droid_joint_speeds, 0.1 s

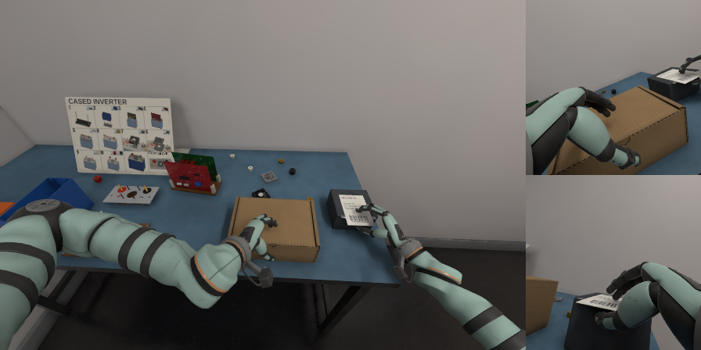R joints 7 49 -19 100 10 14 63, 514 -252 78, 55 70 -46, 72 -12 68, 31, tips 13 18 104, 18 62 106, 3 61 105. L joints 70 47 -84 135 30 -90 148, 408 -1 121, 22 -50 -84, -96 1 -26, 67, tips 13 1 104, 18 -79 105, 3 -79 106. Torso joints 239. Base. Camera 150 4 570, 74 5 -67, 5 -100 -1

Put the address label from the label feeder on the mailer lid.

[0.02, 0.01, 0.00, 0.01, 0.01, -0.03, 0.01, 0.63, 0.000, 0.010, 0.000, 0.008, -0.019, 0.000, 0.000, -0.016, 0.000, 0.15, 0.16, -0.05, -0.04, -0.03, 0.38, -0.07, 0.18, 0.000, -0.021, 0.000, 0.001, 0.020, -0.002, 0.000, 0.011, -0.005, -0.001, 0.000, 0.000, 0.00]
